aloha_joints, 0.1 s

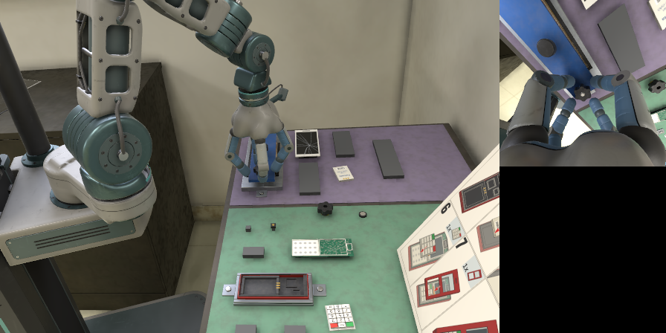R joints 59 -83 10 128 0 43 121, 418 -21 54, 0 0 -100, -12 -99 0, 44, tips 0 -32 158, 32 0 157, 0 31 157, -32 0 157. Torso joints 538. Base. Camera 261 -788 579, 14 82 -55, 97 -23 -9
[1.027, -1.444, 0.168, 2.234, -0.002, 0.744, 2.110, 0.28, 0.000, -0.032, 0.158, 0.032, 0.000, 0.157, 0.000, 0.031, 0.157, -0.032, 0.000, 0.157, 0.538, 0.000, 0.000, 0.000]

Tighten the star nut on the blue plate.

[1.023, -1.442, 0.167, 2.236, 0.001, 0.743, 1.613, 0.27, 0.000, -0.031, 0.158, 0.032, 0.000, 0.157, 0.000, 0.031, 0.157, -0.032, 0.000, 0.158, 0.538, 0.000, 0.000, 0.000]
